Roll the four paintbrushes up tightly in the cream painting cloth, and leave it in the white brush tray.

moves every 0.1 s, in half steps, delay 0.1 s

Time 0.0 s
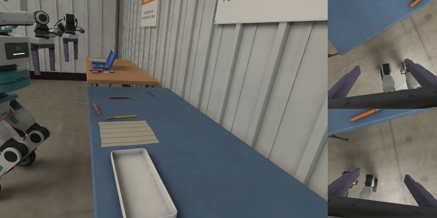C520 R347563517500600500498500400128e292507467 L341557610500600500498500400128e302502673

hold
B503500498
B510500493
B521500486
B531499478
B540499472
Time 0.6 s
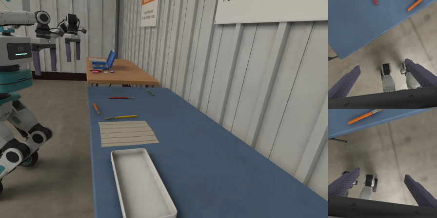C520 R353562512500600500494500400128e295507465 L350557606500600500494500400128e314502670

B548499467
R500500498 B555498462
L502502498 B560498459
B563497456
B565497455
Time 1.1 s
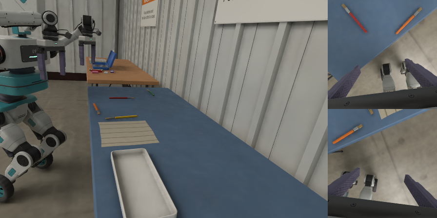C520 R370562495500600500481500402128e306507457 L380557588500600500481500402128e348502659

B565497454
B564497455
B561498457
B557498461
B551498465
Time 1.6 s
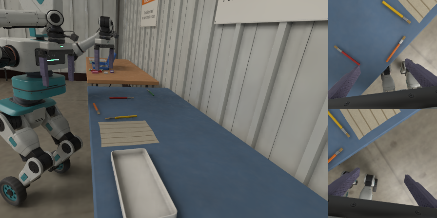C520 R391563467500600500463500407128e321507440 L418557556500600500463500407128e404502629

B543499469
B535499475
L498498502 B526499482
R500500502 L500498502 B516500489
hold
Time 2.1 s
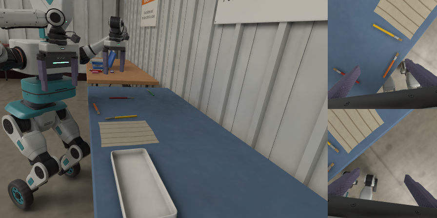C520 R398563453500600500455500411128e326507433 L433557540500600500455500410128e424502614

hold
hold
hold
hold
hold
R503510522500504500460 L507508521500504500460
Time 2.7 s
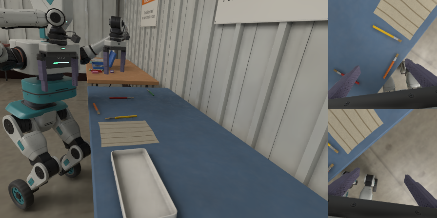C520 R398563453500600500455500411128e327507432 L433557540500600500455500411128e426502614

R505522548500510500460 L517516546500508500460
R509532578500516500460 L528524573500512500460
R511540595500520500500e536484523 L535530592500514500460
R511546606500522500460e545482530 L539534602500516500460
R511548609502522500460e551484535 L539536606500516500464
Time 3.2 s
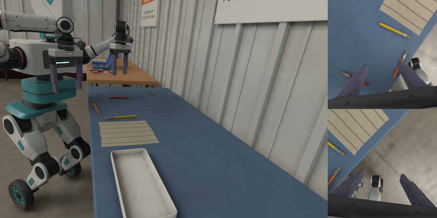C520 R400571471500600499443499418081e336504438 L440563558500600499447500415065e426512633

R511548609502522500467e558486542 L539536604502516500500
R513548607502522500500e561488548 L541536603502518500500
R513548607502522500500e562488556 L541536603502518500500
R511548609502524500500 L539534606502516500500
R511548609502524500500 L539534606502516500500
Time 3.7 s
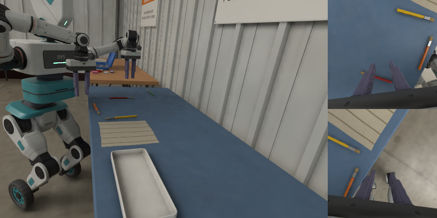C520 R403583498499600499429499430040e349501449 L450572584500600499434499424040e421523651

R513548607502522498500 L539536604502516500500
R513546607502522498500e556502585 L541536603502516500500
R513548607502522500500e553506589 L541534605502518500500
R511552595502520500500 L541534603500518498500
R509556579502518500500 L541536603500516498500
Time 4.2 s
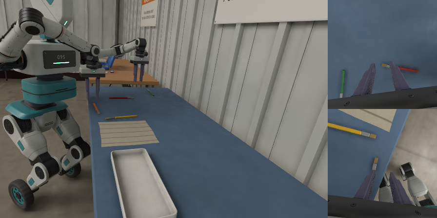C520 R406597529499600499415499447040e367501472 L461582613499600500423499436040e411537664

R507554548502510498500 L541534603502516500500
R502548516 L541534603502518500500
R500528500 L541534601502518498500
L541534603502518498500
R502500500500500500500 L543534603502518498500
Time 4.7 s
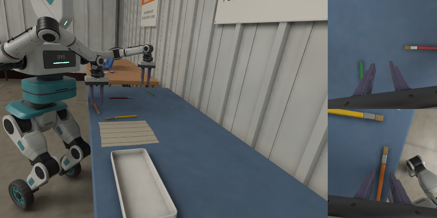C520 R407609540500600500411500455040e374507483 L472592642499600499414499449040e405543670

L543536601502516498500
L539540591502514498500
Re500500498 L533546576502514498500e515490490
L520550544
L512544514
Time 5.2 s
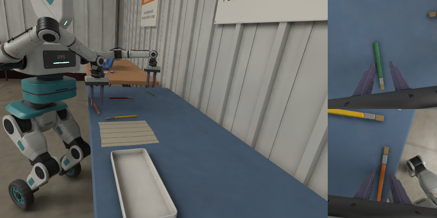C520 R408610540500600500411500455040e374507483 L481603669499600499407498463040e407543668

L504528501
hold
hold
hold
R493512509 L497512508
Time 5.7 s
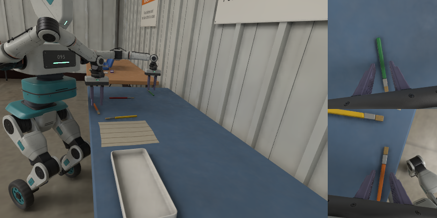C520 R408609540500600500411500455040e374507482 L483610671500600500407500463040e408543668

R488526518 L492524517
R492532515 L492532515
R497532507500500500460e508508515 L497532507500500500461
R500520502 L500520502
R500508500 L500508500
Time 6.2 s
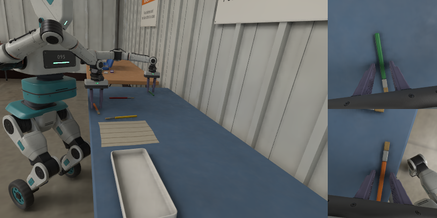C520 R406616543500600500411500455040e376509486 L481616673500600500407500463040e407544668

hold
hold
hold
hold
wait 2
R500480500 L500480500
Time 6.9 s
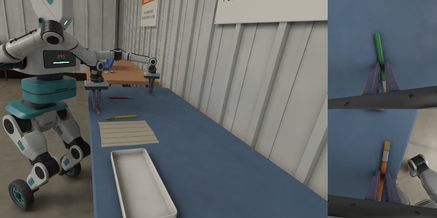C520 R406617543500600500411500455013e376510486 L481617673500600500407500463013e407544668

R500458500 L500458500
R500436500 L500436500
R500424500 L500424500
R500434500 L500434500
R500454500 L500454500
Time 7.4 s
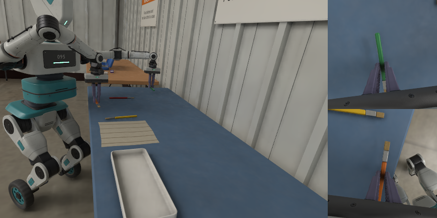C520 R406602543500600500411500455013e372503483 L481602673500600500407500463013e407542668

R500476502 L500476500
hold
hold
hold
B499500497
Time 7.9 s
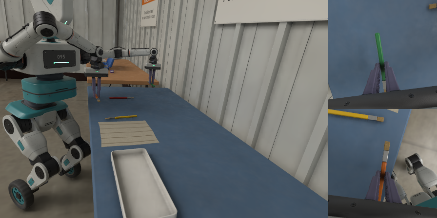C520 R406598543500600500411500455013e371502483 L481597673500600500407500463013e407542668

B499500489
B500500478
R500500498 L502500498 B501500467
B500500456
L502500498 B500500446
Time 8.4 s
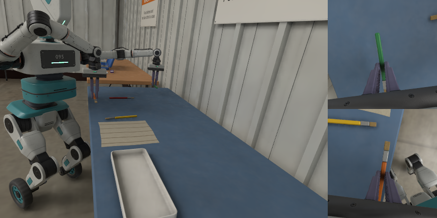C520 R405598536500600500408500462013e366502480 L490598660500600500404500471013e414542662

R500500498 B500500438
L502500498 B500500432
B500500428
B500500425
L500500500500502498500 B500500424
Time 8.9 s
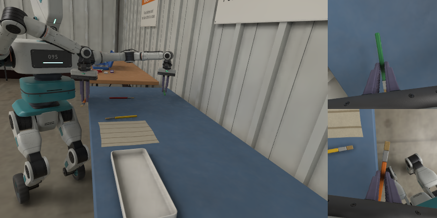C520 R396598514500600500401500490013e341502471 L513598609500600500400500499013e442541630

B500500425
B500500428
B500500433
B500500439
B500500447
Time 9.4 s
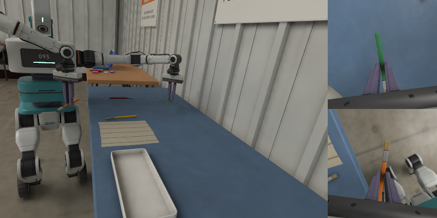C520 R383598498500600500401500514013e322502469 L520598560500600500403500525013e456542602

B500500456
L500500502 B500500466
B500500476
L501500504 B500500488
R502498502 L501500504500498500500 B503500497
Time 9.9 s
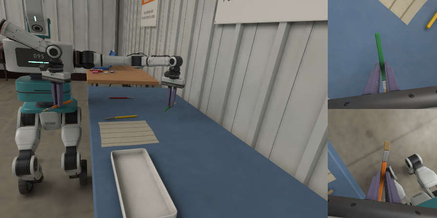C520 R374598490500600500404500528013e307502471 L519598533500600500408500538013e461542581

B512500501
B524500501
B536500501
R500502498 B546500501
B554500500
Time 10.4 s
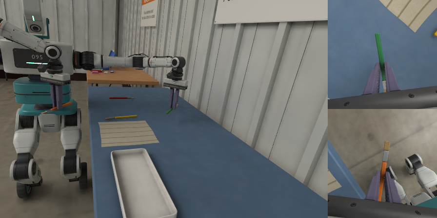C520 R379597479500600500404500528013e311502462 L523597523501600500407501537013e464542572

B559500500
B562500501
B563500501
B561500501
B557500501
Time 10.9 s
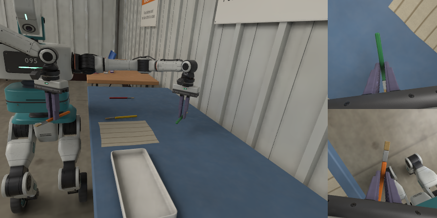C520 R392598444500600500404500528013e325502424 L536598489500600500407500537013e478542535

B551500500
B543500500
B533500500
B522500501
B510500500
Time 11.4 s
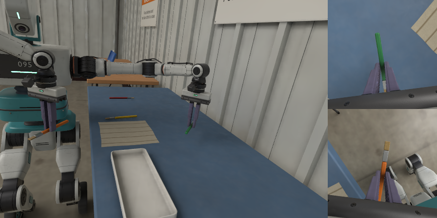C520 R400598424500600500404500527013e333502404 L544598468500600500407500537013e486542515

B502500503
B499500509
B499500517
L500500500 B500500525
L500500502 B501500532
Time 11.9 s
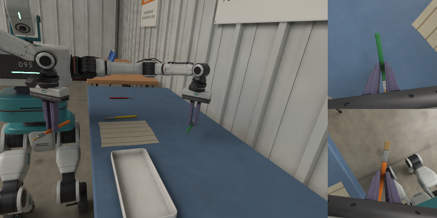C520 R402598426500600500403500524013e335502403 L545598475500600500406500533013e485542518

L500500502 B501500539
R502500500 L500500502 B500500547
B500500553
R500500502 L500500502 B500500559
B500500564
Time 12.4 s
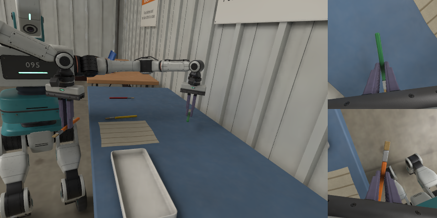C520 R414598438500600500400500504013e354502402 L543598515500600500401500514013e476542546

B500500568
B500500572
L498500502 B500500576
L498500502 B500500578
B500500580
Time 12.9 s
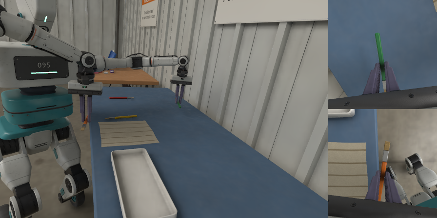C520 R426598458500600500403500476013e378502407 L528598569500600500401500485013e454542580

B500500581
B500500581
B500500580
B500500578
B500500576
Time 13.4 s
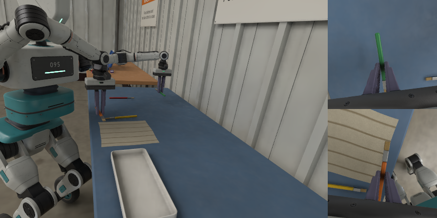C520 R431598481500600500414500449013e398502417 L498598616500600500409500458013e428542603

B500500573
B500500570
B500500565
B500500560
L502500500 B500500554
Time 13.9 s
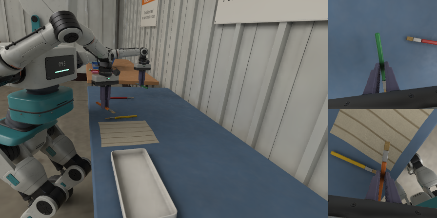C520 R431598503500600500430500428013e416502433 L459598651500600500424500435013e393542621

B500500548
L502500498 B500500541
B500500534
B500500527
L502498500 B500500519
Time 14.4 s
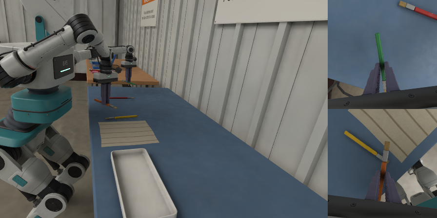C520 R427598517500600500444500417013e425502447 L430598668500600500436500423013e367542627

B500500511
R502500498 L502500498
hold
L500500500
hold
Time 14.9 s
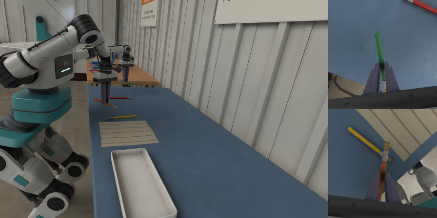C520 R427598518500600500446500416013e426502448 L426598669500600500438500422013e365542627

hold
R515502504500482500500 L501502480500488500500
R530506510500460500500 L504504457500474500500
R545510516500438500500 L506506430500458500500
R557514520500422500500 L509510408498446500500
R561516520500416498500e522548513 L509512394498438500500
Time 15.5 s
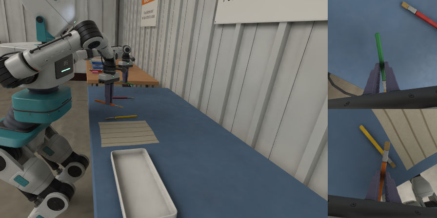C520 R434599521499600500479500402013e432511450 L428599657500600502459502409013e359545628

R559516518502418498500e516542514 L510512387496432501500
R553520517502426498500e513540518 L510510383496430501500
R545530516500438498500 L510514387496432501500
R528540510500464498500 L508522402498440500500
R511544505 L507530420498452500500
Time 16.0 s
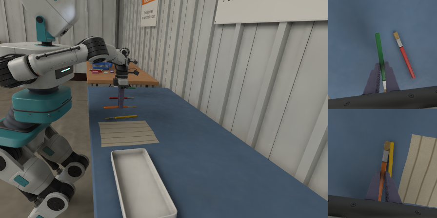C520 R449606525500600500544500410013e435523454 L431602627500600501520501402013e357546628

R502528500502498500500 L503540453496472499500
R500510500 L502544484
R500500500500500500500 L500528498
L500508502500500500500
L500500500
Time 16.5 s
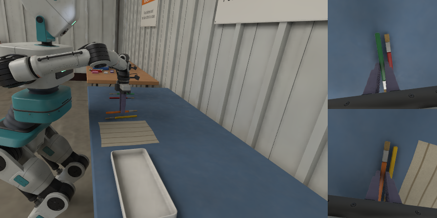C520 R449611526500600500547500412013e436525454 L431611619500600499537499407013e357547628

hold
R500500498 L500500498
R504502483 L502502486
R508504469 L504504471
R506510469500502500500 L506510469
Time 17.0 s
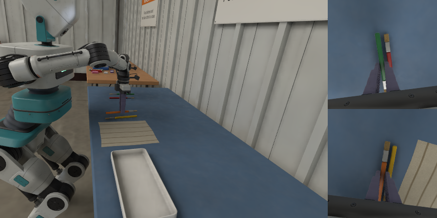C520 R449611524500600500547500412013e436525453 L431611617500600500537500407013e357547628

R505516477 L503516477
R502514488 L501514490
R501506496500500500515 L502506498500498500515
R500502500
L500500500500500500500
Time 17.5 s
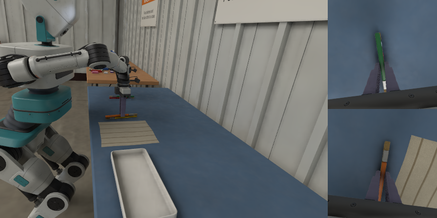C520 R451614519500600500546500411013e438525448 L432614612500600500538500407013e359546628

hold
hold
hold
R500502500 L500502500
R500510500 L500510500
R500518500500500500472 L500518500500500500472
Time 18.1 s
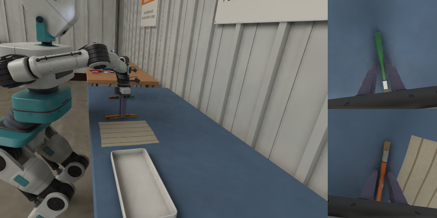C520 R451614519500600500546500411028e438526448 L432614612500600500538500407028e359546628

R500514500 L500514500
R500506500 L500506500
L500502500
hold
hold
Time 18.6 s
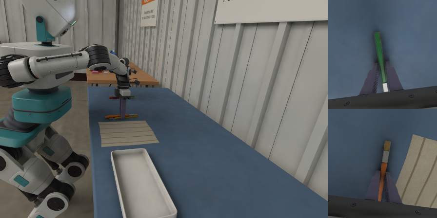C520 R451617519500600500546500411014e438527448 L432617612500600500538500407014e359546628

hold
hold
R500478500 L500478500
R500452500 L500452498
R503426490500502500500 L505424489
R507416479500510500500e488452475 L509414475500508500500
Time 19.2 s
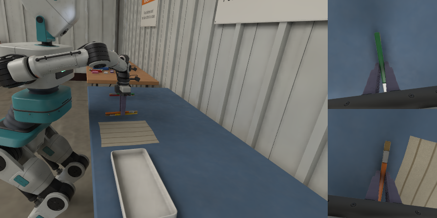C520 R451610519500600500546500411013e437524447 L432610612500600500538500407014e359546628

R511440462498538502500e489456467 L518434443500534500500
R515472449498566502500 L526466415500558502500e555464492
R520496439500578500500 L532488400500566502500e567456488
R522506430500580500500 L535496394500566500500
R522508428500580500500 L535502390498566500500
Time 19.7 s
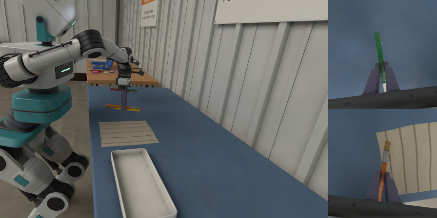C520 R455599506500600500496500400013e435514437 L439597592499600501495501400014e371538626

R522508428500580500500 L535502392498564500500
R522508426498580500500e489482451 L535500392498564498500
R522508426498580500500e485480454 L533500392498564498500
R522508430500580500500e486482456 L533500392498564498500
R521508434500574500500e484486458 L535500392498564500500
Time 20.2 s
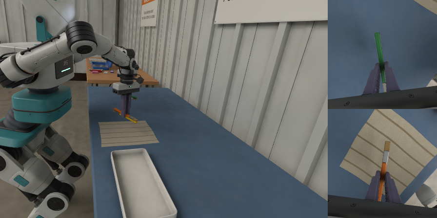C520 R461601485500600500427500431013e433509422 L449598562500600501437500422014e394530617

R517506447500558500500e488490469 L534500398498562500500
R511504464500540500500e491492479 L530500409498556498500
R506500483498520500500 L522498430498542498500
R501500494498506500500 L516500455500526498500
R500500500 L507500479500514498500
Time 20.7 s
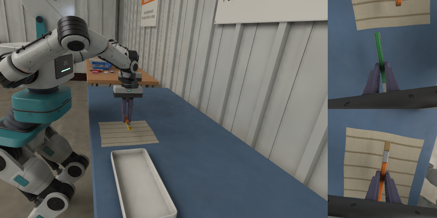C520 R464603475500600500406500466013e430506415 L456598537500600500407500463014e414526600

L501500494
L500500500
hold
R500502500502500500500
R499516504
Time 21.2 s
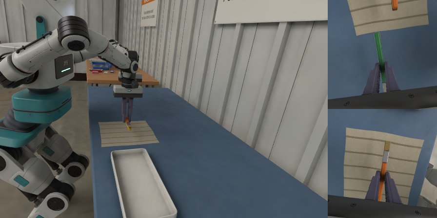C520 R464603475500600500406500466013e430506414 L457598536500600500406500466014e415526598

R499532506
R499544506
R499548506
R499542504
R498534502
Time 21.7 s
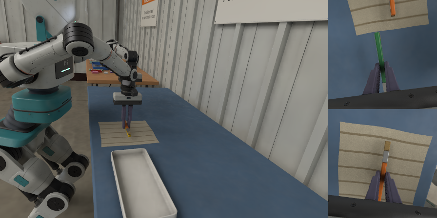C520 R464614477500600500406500466013e434512417 L457598536500600500406500466014e415526598

R500520500e510520497
R500508500500500500510e507520491
R502500500500500500509
hold
hold
